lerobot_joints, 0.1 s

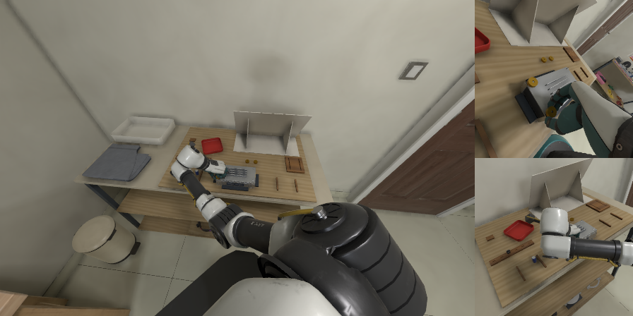R joints 33 -5 62 -40 -106 104, 501 -290 78, 0 0 -100, -31 -95 0, 19, tips 15 29 125, 24 64 126, 6 63 125, -10 40 66, -22 39 59. Torso joints 414. Base. Head -39 45. Camera 58 -54 719, 54 -44 -72, -63 -78 0
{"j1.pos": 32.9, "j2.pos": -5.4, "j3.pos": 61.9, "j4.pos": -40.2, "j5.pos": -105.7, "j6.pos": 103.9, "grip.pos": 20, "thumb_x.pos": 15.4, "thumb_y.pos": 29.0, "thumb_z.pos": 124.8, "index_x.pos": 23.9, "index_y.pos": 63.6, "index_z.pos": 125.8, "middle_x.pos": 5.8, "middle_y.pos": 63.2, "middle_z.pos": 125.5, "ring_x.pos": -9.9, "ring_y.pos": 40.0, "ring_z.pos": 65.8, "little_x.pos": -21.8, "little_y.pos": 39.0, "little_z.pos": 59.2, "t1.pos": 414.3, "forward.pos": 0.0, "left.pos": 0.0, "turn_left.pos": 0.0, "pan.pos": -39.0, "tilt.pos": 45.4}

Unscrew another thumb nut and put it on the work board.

{"j1.pos": 29.4, "j2.pos": -5.7, "j3.pos": 67.4, "j4.pos": -41.9, "j5.pos": -101.2, "j6.pos": 94.1, "grip.pos": 2, "thumb_x.pos": 16.9, "thumb_y.pos": 46.9, "thumb_z.pos": 118.3, "index_x.pos": 22.4, "index_y.pos": 55.7, "index_z.pos": 122.8, "middle_x.pos": 5.8, "middle_y.pos": 56.3, "middle_z.pos": 121.9, "ring_x.pos": -9.9, "ring_y.pos": 40.0, "ring_z.pos": 63.8, "little_x.pos": -20.7, "little_y.pos": 39.5, "little_z.pos": 57.2, "t1.pos": 414.3, "forward.pos": 0.0, "left.pos": 0.0, "turn_left.pos": 0.0, "pan.pos": -39.0, "tilt.pos": 45.4}
